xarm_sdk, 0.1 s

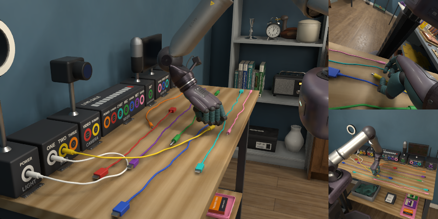R 395 -185 817, -6 -18 -98, -96 28 0, 4, tips 18 33 105, 18 62 106, 6 43 73, -10 41 65, -21 39 58. Base. Camera 184 776 1196, 33 -89 -32, -94 -35 0
arm.set_servo_cartesian([394.9, -185.0, 816.9, 179.8, -11.1, -106.3])
arm.set_gripper_position(39)
arm.move_thumb(17.5, 33.2, 105.1)
arm.move_index(18.0, 62.1, 106.4)
arm.move_middle(5.9, 43.0, 72.9)
arm.move_ring(-9.6, 40.6, 65.0)
arm.move_little(-21.1, 38.9, 58.4)
base.move(0.0, 0.0, 0.0)

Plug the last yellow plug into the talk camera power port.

arm.set_servo_cartesian([393.1, -189.4, 800.7, 179.9, -11.1, -105.3])
arm.set_gripper_position(71)
arm.move_thumb(17.6, 30.0, 106.1)
arm.move_index(18.1, 64.1, 107.4)
arm.move_middle(5.9, 44.1, 73.9)
arm.move_ring(-9.6, 40.5, 65.8)
arm.move_little(-20.8, 38.8, 58.7)
